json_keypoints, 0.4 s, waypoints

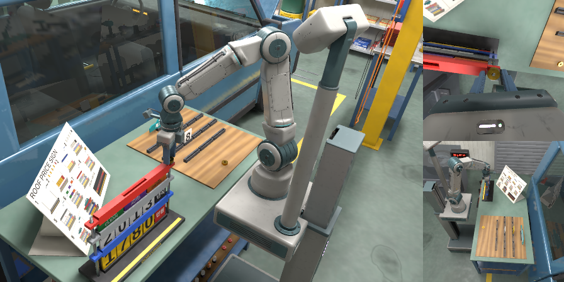R 352 244 1128, 0 0 -100, 23 -97 0, 37. Base. Camera -256 1067 1905, 40 -72 -56, -84 -53 9
{"arm": {"points": [352.4, 244.7, 1247.8, 345.8, 272.0, 1127.7, 358.8, 216.6, 1127.8]}, "base": [0.0, 0.0, 0.000]}

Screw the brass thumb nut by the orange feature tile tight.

{"arm": {"points": [352.1, 244.7, 1248.6, 349.6, 254.0, 1128.6, 354.5, 234.6, 1128.6]}}
